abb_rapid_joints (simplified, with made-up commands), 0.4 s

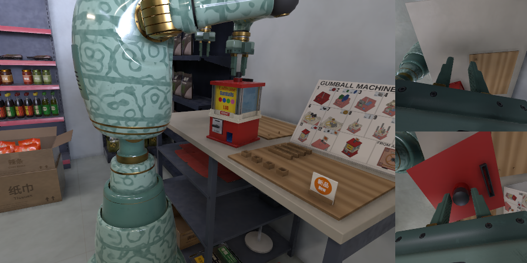R joints 107 32 -93 109 136 -109 18, 418 -107 1106, -1 0 -100, 100 8 -1, 38. L joints 111 52 -88 84 147 -133 -25, 507 339 1187, 0 0 -100, 95 -30 0, 30. Torso joints 377. Base. Camera -174 -877 1143, 45 84 -29, 88 -47 3
T_ROB_R: MoveAbsJ [106.7,31.9,-93.2,109.4,135.6,-109.1,17.8], v10, fine, tool0;
T_ROB_R: g_MoveTo 38.2;
T_ROB_L: MoveAbsJ [110.7,51.7,-88.1,84.1,147.3,-133.0,-24.7], v10, fine, tool0;
T_ROB_L: g_MoveTo 29.8;
Set_torso [377.5];
Set_base [0.0,0.0,0.0];

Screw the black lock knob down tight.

T_ROB_R: MoveAbsJ [97.5,31.7,-82.5,109.5,136.6,-120.7,-25.9], v150, fine, tool0;
T_ROB_L: MoveAbsJ [110.5,51.7,-88.0,84.1,147.1,-132.8,-24.8], v10, fine, tool0;
Set_torso [378.4];
Set_base [0.1,0.0,0.0];
